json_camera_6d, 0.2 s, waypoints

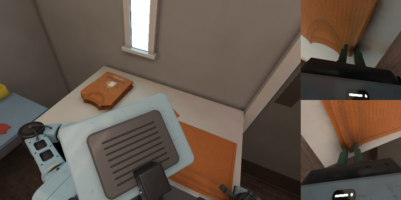R 384 475 771, 8 46 88, 40 -83 39, 20. L -183 269 932, 10 48 87, -41 82 -40, 20. Base. Camera 887, 5 -71 -70
{"right": {"position": [0.384, 0.475, 0.771], "rotation": [-0.911, -0.324, 0.255, 0.403, -0.828, 0.390], "gripper": 0.020}, "left": {"position": [-0.183, 0.269, 0.932], "rotation": [0.907, 0.318, -0.275, -0.409, 0.819, -0.402], "gripper": 0.020}, "base": [0.000, 0.000, 0.000]}

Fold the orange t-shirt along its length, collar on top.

{"right": {"position": [0.385, 0.473, 0.769], "rotation": [-0.911, -0.324, 0.255, 0.403, -0.828, 0.390], "gripper": 0.026}, "left": {"position": [-0.182, 0.266, 0.930], "rotation": [0.907, 0.318, -0.275, -0.409, 0.819, -0.402], "gripper": 0.026}, "base": [0.000, 0.000, 0.000]}
